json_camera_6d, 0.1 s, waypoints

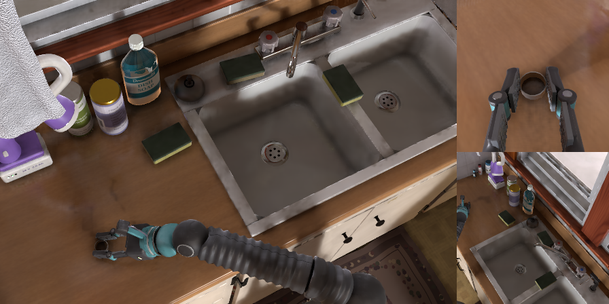R -291 216 1242, -91 14 40, 7 -89 45, 30. Camera 1407, 5 -45 -89
{"arm": {"position": [-0.291, 0.216, 1.242], "rotation": [-0.419, -0.434, -0.798, 0.067, -0.891, 0.449], "gripper": 0.030}}

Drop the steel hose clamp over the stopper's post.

{"arm": {"position": [-0.272, 0.161, 1.221], "rotation": [-0.414, -0.471, -0.779, 0.155, -0.880, 0.449], "gripper": 0.021}}
